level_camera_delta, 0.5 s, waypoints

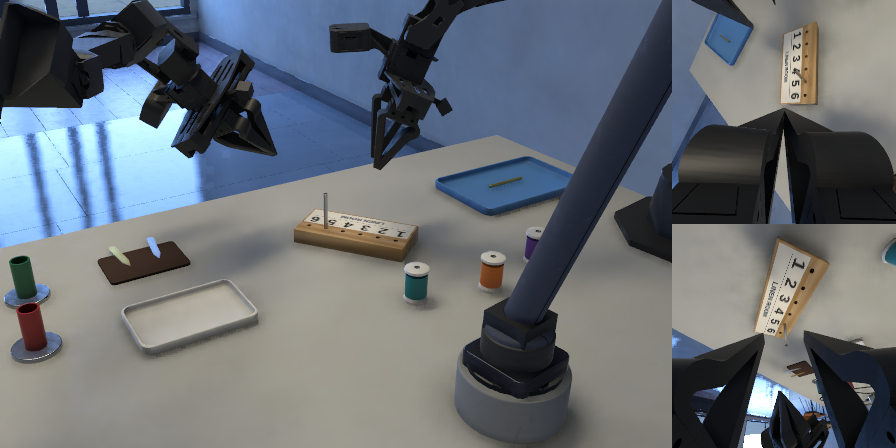R 50 323 857, -39 92 -3, 3 -2 -100, 36. L -89 320 865, 62 75 21, -34 50 -80, 0. Camera 445, 0 44 90, 100 1 0

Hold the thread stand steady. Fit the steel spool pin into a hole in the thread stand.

done
